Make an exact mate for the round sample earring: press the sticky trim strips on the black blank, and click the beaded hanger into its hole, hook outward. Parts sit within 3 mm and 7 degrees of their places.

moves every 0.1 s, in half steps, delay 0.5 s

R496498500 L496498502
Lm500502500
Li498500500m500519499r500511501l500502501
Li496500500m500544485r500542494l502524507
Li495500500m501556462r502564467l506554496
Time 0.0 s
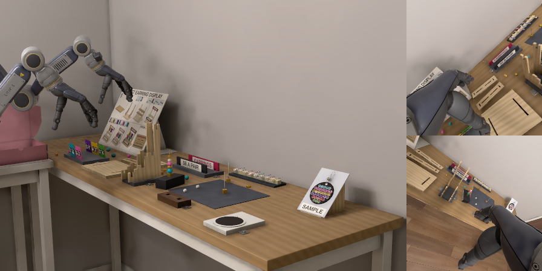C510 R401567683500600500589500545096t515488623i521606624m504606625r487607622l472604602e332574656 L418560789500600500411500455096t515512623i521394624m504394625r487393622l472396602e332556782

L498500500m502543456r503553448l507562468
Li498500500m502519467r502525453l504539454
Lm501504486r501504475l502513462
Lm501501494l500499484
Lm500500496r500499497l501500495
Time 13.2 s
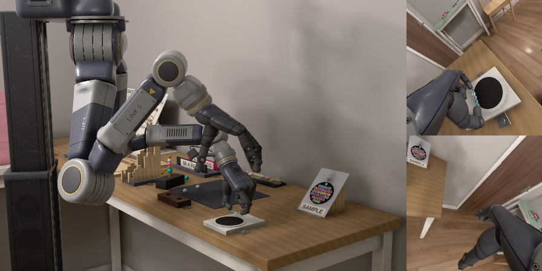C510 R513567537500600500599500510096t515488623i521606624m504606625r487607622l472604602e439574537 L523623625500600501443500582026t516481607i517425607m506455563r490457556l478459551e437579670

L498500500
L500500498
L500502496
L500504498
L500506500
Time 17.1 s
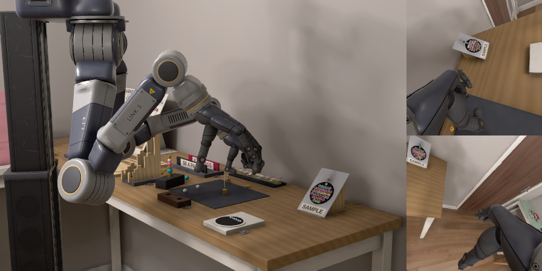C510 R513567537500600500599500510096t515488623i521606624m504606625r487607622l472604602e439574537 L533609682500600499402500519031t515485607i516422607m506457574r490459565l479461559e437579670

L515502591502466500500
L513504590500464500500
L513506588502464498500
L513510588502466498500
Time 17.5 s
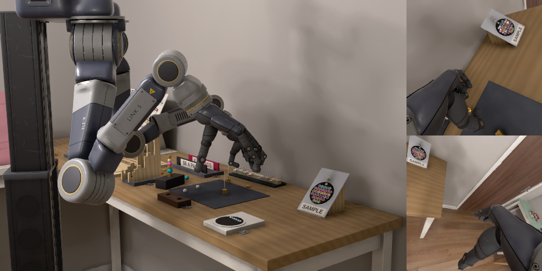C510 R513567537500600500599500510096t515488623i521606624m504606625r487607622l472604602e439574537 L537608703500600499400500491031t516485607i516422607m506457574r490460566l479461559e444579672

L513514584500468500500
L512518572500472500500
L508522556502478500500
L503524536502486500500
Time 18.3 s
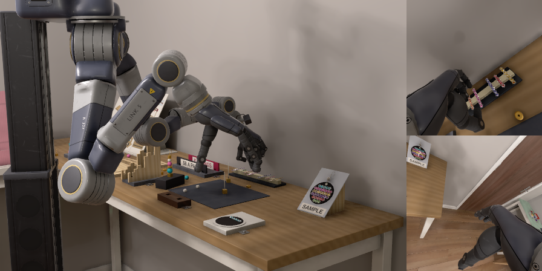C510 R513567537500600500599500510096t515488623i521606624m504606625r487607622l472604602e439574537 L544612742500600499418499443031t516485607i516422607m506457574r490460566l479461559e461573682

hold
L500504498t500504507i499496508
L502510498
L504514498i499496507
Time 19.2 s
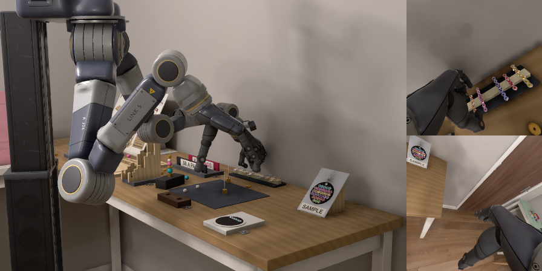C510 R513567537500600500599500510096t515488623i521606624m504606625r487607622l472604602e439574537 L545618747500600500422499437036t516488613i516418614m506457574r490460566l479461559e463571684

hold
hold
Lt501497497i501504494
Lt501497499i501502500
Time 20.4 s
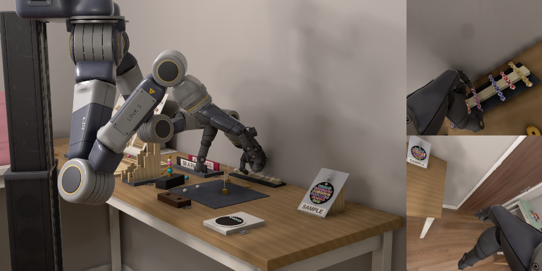C510 R513567537500600500599500510096t515488623i521606624m504606625r487607622l472604602e439574537 L546623747501600500423500436036t515488613i515418615m506456572r490460564l479461558e463571684

L493484404500536500500
L491490402500536500500m500500497r500499498l500499498
L489492404500536500500
L487494404498538500500
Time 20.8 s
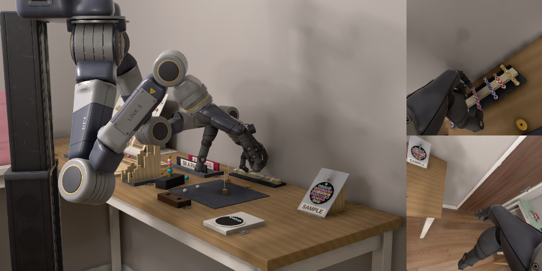C510 R513567537500600500599500510096t515488623i521606624m504606625r487607622l472604602e439574537 L546620742500600500419500441036t515488614i515418615m506456569r490460561l479461555e461572682

L485494403498538500500m500499498r499499499l500499499
L483496405498536500500
L481496405498536500500
L479498405500536500500t500493499i501507499r500499499l500499499
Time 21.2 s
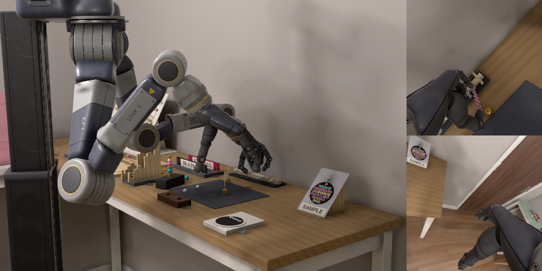C510 R513567537500600500599500510096t515488623i521606624m504606625r487607622l472604602e439574537 L545616719500600501406500467036t515488614i515418615m506456565r491460558l479460553e453576676

L481498405500536500500
L479498405498538500500
L477498405498538500500
L475500405498536500500
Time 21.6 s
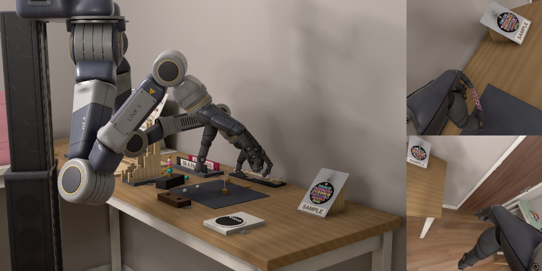C510 R513567537500600500599500510096t515488623i521606624m504606625r487607622l472604602e439574537 L542615700500600500400500492036t515488614i515418615m506456563r490459557l478459552e445578672

L475500407500536500500
L473502407500536500500
L473502407498536500500
L471502407498536500500
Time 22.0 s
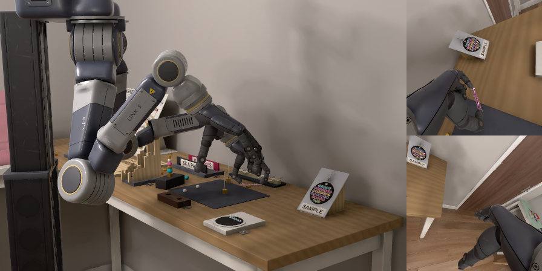C510 R513567537500600500599500510096t515488623i521606624m504606625r487607622l472604602e439574537 L537614675501600500403501524036t515488614i515418615m506455563r490458556l478458551e439579670

L469504409500536500500
L467508411500536500500
L465510415500536500500
L467514425498530500500
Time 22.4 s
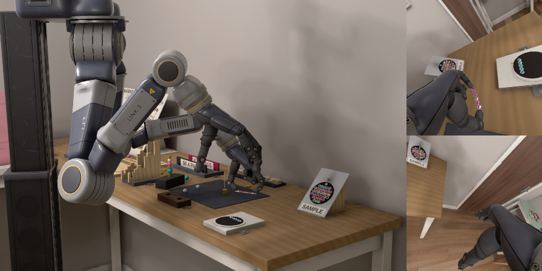C510 R513567537500600500599500510096t515488623i521606624m504606625r487607622l472604602e439574537 L531615654501600500414500551036t515488614i515418615m506455563r490458556l478458551e435580670

L472520441498524500500
L479522463500516500500
L489520482500508500500
L494514494
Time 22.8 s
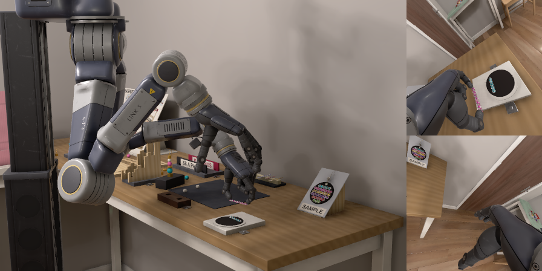C510 R513567537500600500599500510096t515488623i521606624m504606625r487607622l472604602e439574537 L525616634500600500431500573036t515488614i515418615m506455563r490458556l478458551e435580670

hold
L498500502498500500500
hold
hold
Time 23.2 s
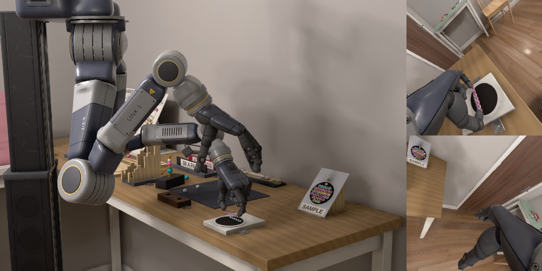C510 R513567536500600500599500510096t515488623i521606624m504606625r487607622l472604602e439574537 L520620623500600500443500582036t515488614i515418615m506455563r490458556l478458551e435580670

hold
hold
L498498502
L498498504
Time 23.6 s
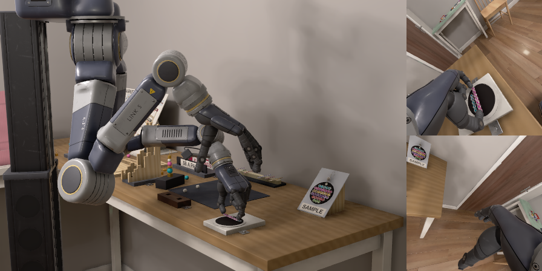C510 R513567537500600500599500510096t515488623i521606624m504606625r487607622l472604602e439574537 L519622621500600500445500583036t515488614i515418615m506455563r490458556l478458551e435580670

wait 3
L502502502500498500500
L506506504500496500500
L504508504
L500506504
L498506502
L498508502
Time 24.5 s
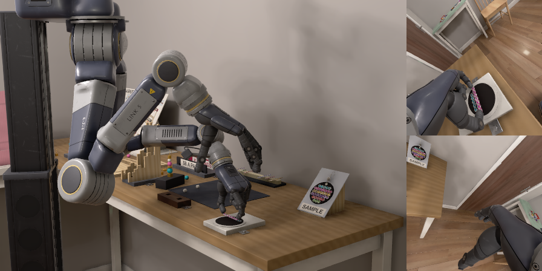C510 R513567537500600500599500510096t515488623i521606624m504606625r487607622l472604602e439574537 L519622622500600499444501583036t515488614i515418615m506455563r490458556l478458551e435580670

hold
hold
Lt500495499i501505499r500499500
Lt500498500i500502500
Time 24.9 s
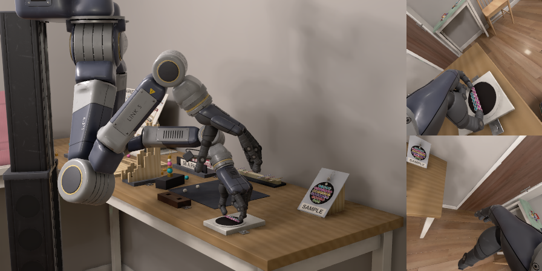C510 R513567537500600500599500510096t515488623i521606624m504606625r487607622l472604602e439574537 L520623622500600500443500582036t515488614i515418615m506455563r490458556l478458551e435580670

Lt500501501i500499501r500501500
L496494502t500501502i500499502r500501500
L498484504502498500500
L503472516500492500500m500501502r500500502l500501501
L511462530500486500500t500501500i500499500m500501506r500500504l500502504
L518466555500478500500m500502507r500501503l501503504
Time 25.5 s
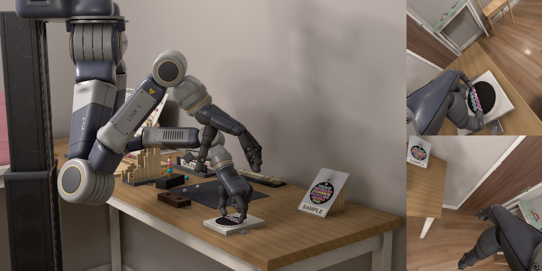C510 R513567537500600500599500510096t515488623i521606624m504606625r487607622l472604602e439574537 L520624622500600499443501582037t515488613i515418615m506455563r490457556l478458551e435580670

L526474573498470500500m500501507r500501506l501501505
L529480581498464500500m500500506
L531484583500462498500m500499504r500500504l500500503
L531488583500464498500
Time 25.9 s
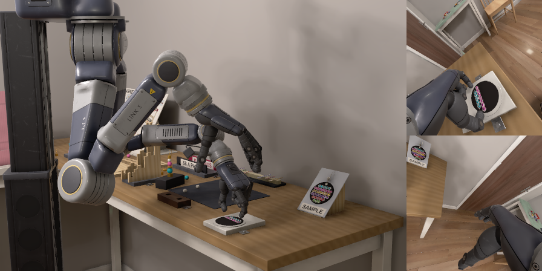C510 R513567537500600500599500510096t515488623i521606624m504606625r487607622l472604602e439574537 L521620625500600500440500580038t515489615i515417616m506456564r490459557l478459551e435580670

L529490583500464500500r500500502l500500502
L529492583500464498500
L531492581500464498500
L531492581500464498500
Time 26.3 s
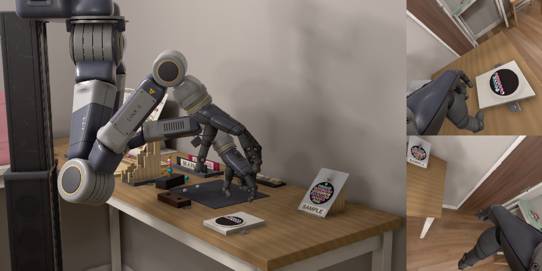C510 R513567537500600500599500510096t515488623i521606624m504606625r487607622l472604602e439574537 L528614641500600499422501563038t515490615i515416616m506457573r490460563l479460557e434580670

L529494583500464498500
L529494583500462498500
L531494581500462500500
L531494581502464500500
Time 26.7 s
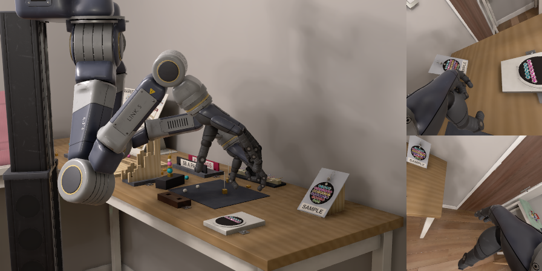C510 R513567537500600500599500510096t515488623i521606624m504606625r487607622l472604602e439574537 L535613659502600499408502539039t515490615i515416616m506456574r490460565l478461559e436580670

L529496581502464498500
L529498581502464498500
L529498583500464498500
L531498583500464498500
